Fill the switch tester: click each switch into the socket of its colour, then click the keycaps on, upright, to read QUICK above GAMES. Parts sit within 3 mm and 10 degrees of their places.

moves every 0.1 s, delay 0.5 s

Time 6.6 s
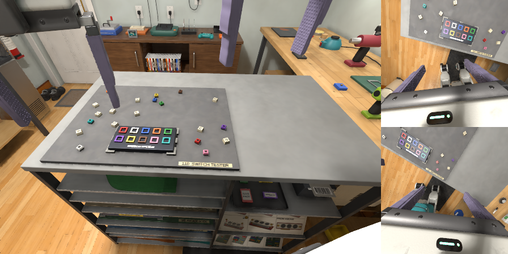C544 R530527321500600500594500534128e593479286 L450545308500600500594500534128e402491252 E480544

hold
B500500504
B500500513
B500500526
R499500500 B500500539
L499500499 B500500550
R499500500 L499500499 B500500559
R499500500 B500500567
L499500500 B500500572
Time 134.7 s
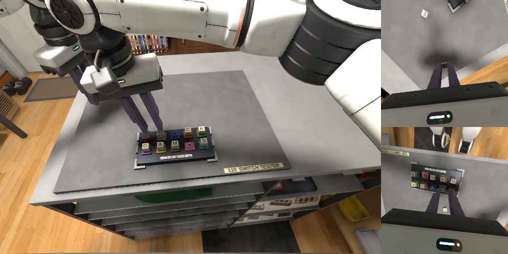C552 R479583316516599502402516489027e542521301 L434586344500600501475500403017e389520284 E500552

R556500500499500502500e556505483 L549500477500450499500
R556500499499500502500e555506478 L548501477500451499500
R557501499499500503500e555507472 L545500478500454499500
R557501500499500503500e551506468 L539500481500460500500
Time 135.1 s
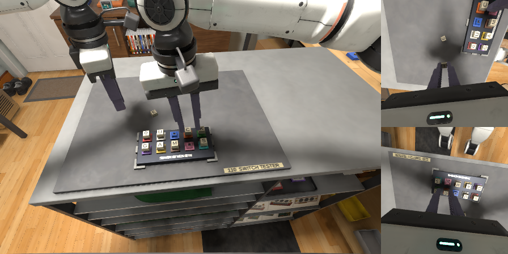C552 R503583316510599502401511489027e570521303 L455583334499600502545502411017e395515288 E500552

R553500500499500503500 L529500486500470500500
R544500499499500502500 L517502492500482499500
R531500499499500501500 L507509496500492499500
R519500500 L501514499
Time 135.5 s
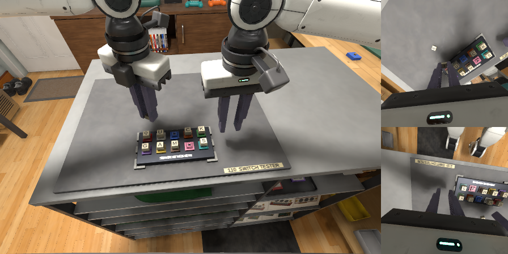C552 R527583316506600501401506489027e595524296 L476583324498600501594502465017e408510294 E500552

R509500501 L499509500
hold
L500500500
hold
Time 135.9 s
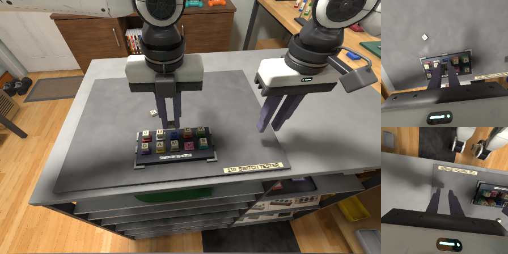C552 R551583316500600500401500489027e617527280 L489584318498600501599502511017e419507297 E500552

L501501501
L501503501
L501506500
L501507500
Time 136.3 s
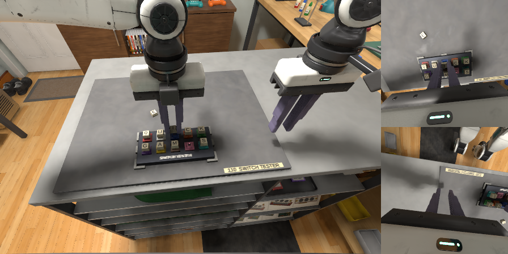C552 R555583316500600500401500489027e618527278 L489587317498600501599502511017e419508297 E500552

L500508500
L500510500
L500511500
L500512500
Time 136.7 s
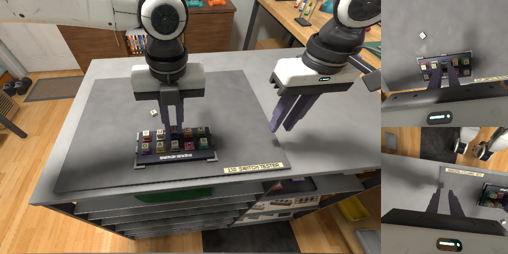C552 R555583316500600500401500489027e618527278 L489587317498600501599502511017e419508297 E500552

hold
L500506500
L500501500
L500499500
